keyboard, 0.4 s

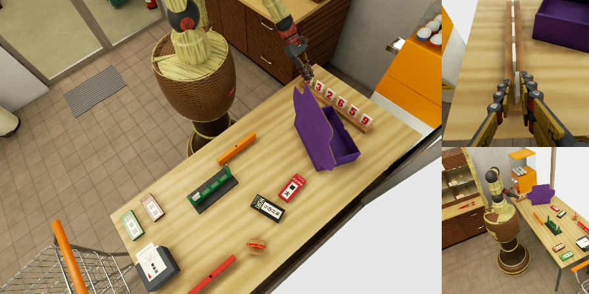R 298 970 870, 43 70 -57, -79 -1 -61, 15. Base. Camera 1870, -13 88 46, 99 14 0

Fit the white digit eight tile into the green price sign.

> x15
